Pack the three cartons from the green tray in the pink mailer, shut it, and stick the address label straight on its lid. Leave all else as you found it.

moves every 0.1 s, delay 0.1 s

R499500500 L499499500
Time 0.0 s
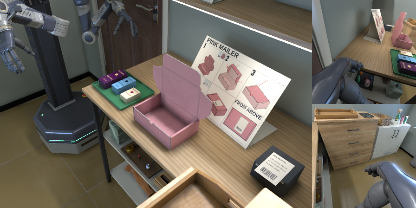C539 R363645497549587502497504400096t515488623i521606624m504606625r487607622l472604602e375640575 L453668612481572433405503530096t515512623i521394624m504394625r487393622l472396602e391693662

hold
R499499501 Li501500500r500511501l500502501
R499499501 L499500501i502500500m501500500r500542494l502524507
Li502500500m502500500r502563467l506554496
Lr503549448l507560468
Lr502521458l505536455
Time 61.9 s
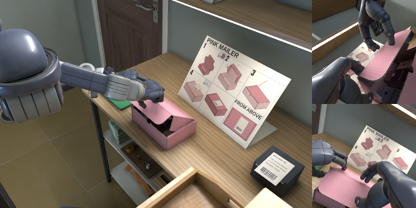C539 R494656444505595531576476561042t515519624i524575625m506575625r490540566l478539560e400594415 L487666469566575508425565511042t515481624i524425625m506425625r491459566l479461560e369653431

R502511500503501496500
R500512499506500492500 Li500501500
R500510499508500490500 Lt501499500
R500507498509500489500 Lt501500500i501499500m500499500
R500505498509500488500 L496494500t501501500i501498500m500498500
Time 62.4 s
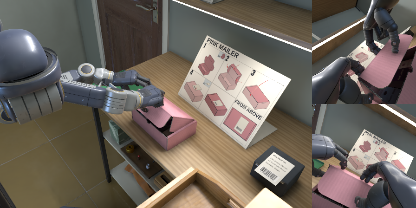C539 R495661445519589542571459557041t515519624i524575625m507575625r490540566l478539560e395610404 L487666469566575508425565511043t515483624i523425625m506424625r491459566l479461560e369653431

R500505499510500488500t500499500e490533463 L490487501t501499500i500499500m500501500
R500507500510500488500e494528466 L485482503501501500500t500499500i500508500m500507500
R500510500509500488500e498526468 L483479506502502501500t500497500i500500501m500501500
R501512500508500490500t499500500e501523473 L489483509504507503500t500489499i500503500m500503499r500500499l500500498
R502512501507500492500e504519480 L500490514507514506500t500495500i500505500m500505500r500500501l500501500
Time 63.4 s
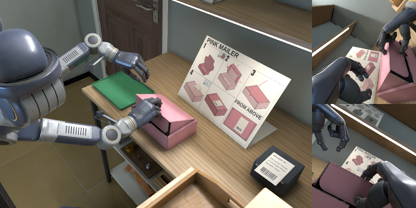C539 R496672445545564563551425541043t515518624i524575625m507576625r490540566l478539560e394629383 L485656483552585502429541557021t516470623i523435625m506434624r490460565l479461559e388649453

R496512495503501495500t499499500i500501500m499500500e505497513 L511497518512521510500t500494499i500504499m500503499r500500499l500500499
R496508496500501500500t499499500i500502500m500501500e501494511 L511497518512521509500t500502501i500499501m500499501r500500501l500500501
R495502496496500506500e496489511 L511498517512520509500t499505501i500497501m500499501r500500501l500500501
R494500495492499510500t498492500i500506500m500505499e493484513 L509498514510517508500i500497501
R494499494490499513500t499492500i500506500e494481516 L507497510508513506500
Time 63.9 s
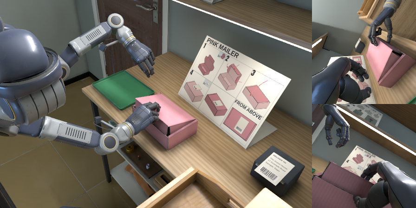C539 R493675444542569560555429544051t515516624i524581625m506582626r490540566l478539560e393624389 L491656493537593504453515587023t515471624i523434625m506434625r490460566l479461560e404634474

R494499494489500514500t500495500i500505500e496480517 L504497506505508504500
R495501495489500514500t501499500e499481519
R496504496490500513500i500499500
R496508496490500513500i500497500m500494500
R496509496492500510500m500493500
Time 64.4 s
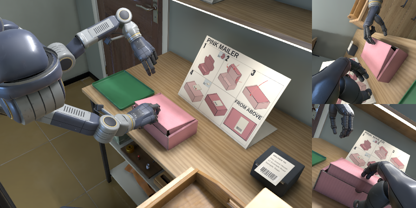C539 R490677441521587544570455555060t515511624i524584625m506587625r490540566l478539560e394614400 L491655495534594506459509591024t515473624i523434625m506434625r490460566l479461560e407630477

R498509497495500506500i500498500m500492499e506494510
R499508498497500504500e504501503
R499507499m499494499
R499505499
Ri500499500m499496500
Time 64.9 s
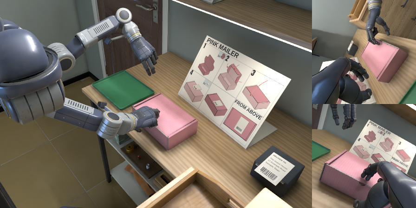C539 R490681440516590540573462557057t515511624i524583625m506583624r490540566l478539560e395613402 L491655495534594506459510591024t515473624i523434625m506434625r490460566l479461560e407630477

R500495498t500505500i500495500m500495501
R501483497i500494500
R509474497500504499500t500512500i500488500m500489501
R520473495500511497500t500504500i500498500m500498500r500500499l501500499
R531478494499518496500t501518496i499491498m500491497r500500497l501500498
